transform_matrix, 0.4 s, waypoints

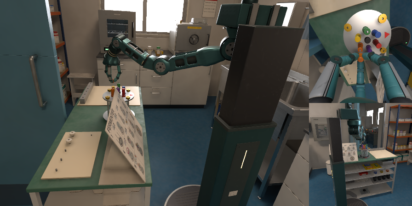R 422 532 266, 0 0 -100, -77 -64 0, 9, tips 0 -13 152, 12 7 152, -10 6 152. Base. Camera -727 572 655, 87 -24 -43, -24 -97 5
matrix: 0.636 -0.772 0.000 0.422 -0.772 -0.636 -0.002 0.532 0.002 0.001 -1.000 0.266; gripper: 0.009; thumb: 0.000 -0.013 0.152; index: 0.012 0.007 0.152; middle: -0.010 0.006 0.152
base: 0.000 0.000 0.000

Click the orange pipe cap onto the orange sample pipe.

matrix: 0.642 -0.767 -0.004 0.421 -0.766 -0.642 0.005 0.533 -0.006 0.000 -1.000 0.242; gripper: 0.021; thumb: 0.000 0.012 0.136; index: -0.017 -0.013 0.127; middle: 0.020 -0.012 0.128
